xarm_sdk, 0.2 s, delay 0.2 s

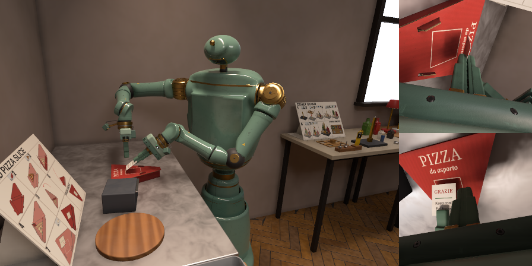R 428 -297 97, 17 20 -96, -62 -74 -26, 0. L 431 -230 90, 63 -53 -57, 43 -37 82, 0. Base. Camera 1150 512 506, -83 -49 -27, -52 86 3
right.set_servo_cartesian([428.3, -296.6, 97.0, -164.7, -0.2, -40.3])
right.set_gripper_position(0)
left.set_servo_cartesian([430.9, -230.5, 90.4, 124.7, -0.1, 49.8])
left.set_gripper_position(2)
base.move(0.0, 0.0, 0.0)

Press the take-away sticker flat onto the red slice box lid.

right.set_servo_cartesian([444.0, -273.9, 90.8, -164.7, -0.2, -40.3])
left.set_servo_cartesian([431.5, -229.5, 83.2, 124.7, 0.0, 49.6])
base.move(-0.1, -0.1, 0.0)
